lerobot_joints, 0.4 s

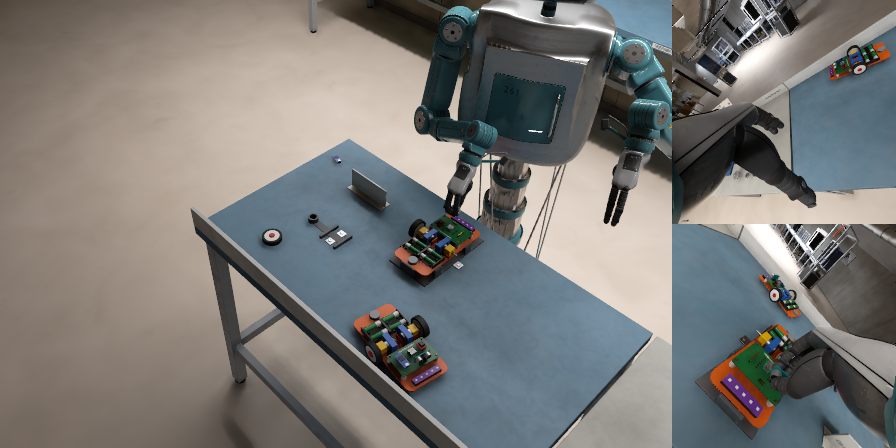R joints 9 9 -41 121 -22 -97 52, 385 -101 107, 5 -1 -100, 96 -28 5, 6, tips 14 36 124, 24 57 125, 5 57 125. L joints 47 45 -21 122 46 -105 38, 467 279 327, 0 0 -100, -100 0 0, 96, tips 15 12 123, 21 -106 124, 4 -106 125. Torso joints 430. Base. Camera 1804 127 1389, -66 -28 -69, -39 92 0
{"right_j1.pos": 9.4, "right_j2.pos": 9.0, "right_j3.pos": -41.5, "right_j4.pos": 121.2, "right_j5.pos": -22.4, "right_j6.pos": -97.4, "right_j7.pos": 51.8, "right_grip.pos": 7, "right_thumb_x.pos": 13.9, "right_thumb_y.pos": 35.9, "right_thumb_z.pos": 124.4, "right_index_x.pos": 24.1, "right_index_y.pos": 57.3, "right_index_z.pos": 124.9, "right_middle_x.pos": 4.6, "right_middle_y.pos": 57.4, "right_middle_z.pos": 125.4, "left_j1.pos": 47.2, "left_j2.pos": 44.6, "left_j3.pos": -21.0, "left_j4.pos": 122.0, "left_j5.pos": 46.2, "left_j6.pos": -105.3, "left_j7.pos": 37.6, "left_grip.pos": 100, "left_thumb_x.pos": 15.2, "left_thumb_y.pos": 12.0, "left_thumb_z.pos": 123.1, "left_index_x.pos": 21.2, "left_index_y.pos": -105.7, "left_index_z.pos": 124.2, "left_middle_x.pos": 4.1, "left_middle_y.pos": -106.2, "left_middle_z.pos": 125.3, "t1.pos": 430.1, "forward.pos": 0.0, "left.pos": 0.0, "turn_left.pos": 0.0}

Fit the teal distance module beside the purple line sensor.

{"right_j1.pos": 10.2, "right_j2.pos": 1.8, "right_j3.pos": -42.5, "right_j4.pos": 113.1, "right_j5.pos": -31.7, "right_j6.pos": -101.2, "right_j7.pos": 61.0, "right_grip.pos": 0, "right_thumb_x.pos": 16.8, "right_thumb_y.pos": 61.5, "right_thumb_z.pos": 113.4, "right_index_x.pos": 21.4, "right_index_y.pos": 44.5, "right_index_z.pos": 119.5, "right_middle_x.pos": 4.9, "right_middle_y.pos": 44.0, "right_middle_z.pos": 118.6, "left_j1.pos": 47.2, "left_j2.pos": 44.6, "left_j3.pos": -21.0, "left_j4.pos": 122.0, "left_j5.pos": 46.2, "left_j6.pos": -105.3, "left_j7.pos": 37.6, "left_grip.pos": 100, "left_thumb_x.pos": 15.2, "left_thumb_y.pos": 12.0, "left_thumb_z.pos": 123.1, "left_index_x.pos": 21.2, "left_index_y.pos": -105.7, "left_index_z.pos": 124.2, "left_middle_x.pos": 4.1, "left_middle_y.pos": -106.2, "left_middle_z.pos": 125.3, "t1.pos": 430.4, "forward.pos": 0.1, "left.pos": -0.1, "turn_left.pos": 0.0}
